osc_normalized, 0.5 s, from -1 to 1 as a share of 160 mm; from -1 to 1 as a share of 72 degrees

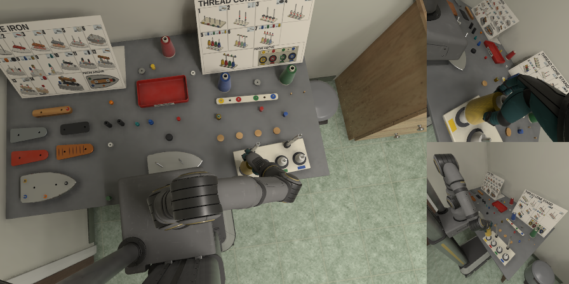R 155 -257 160, 0 0 -100, 92 39 0, 36, tips 13 15 105, 19 63 105, 3 63 106. Base. Camera 64 -116 1095, 19 -3 -98, -15 -99 0

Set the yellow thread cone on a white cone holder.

[0.003, -0.003, -0.261, 0.000, 0.000, 0.000, 0.48, -0.007, 0.005, -0.006, 0.000, 0.000, 0.000, -0.003, -0.003, -0.007, 0.000, 0.000, 0.000]
